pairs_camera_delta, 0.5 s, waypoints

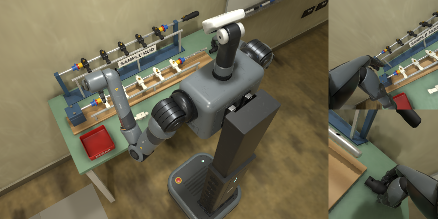R 353 -414 1858, 4 52 85, -52 -72 47, 27, tips 16 26 123, 26 69 124, 6 69 124, -14 42 56. L -308 -80 1269, 4 53 85, 61 65 -44, 96, tips 17 13 122, 29 -106 123, 6 -107 125, -18 -107 121. Base. Camera 1390, -4 -53 -85

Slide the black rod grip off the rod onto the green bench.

R: position x=+0 y=+2 z=+1 rotation rx=-0.1 ry=+0.0 rz=+0.0 grip=+8 thumb thumb_x=+0 thumb_y=-5 thumb_z=+0 index index_x=+0 index_y=+3 index_z=+0 middle middle_x=+0 middle_y=+4 middle_z=+0 ring ring_x=+0 ring_y=+0 ring_z=+0 | L: position x=+0 y=+0 z=+0 | base forward=+0 left=+0 turn_left=+0.0
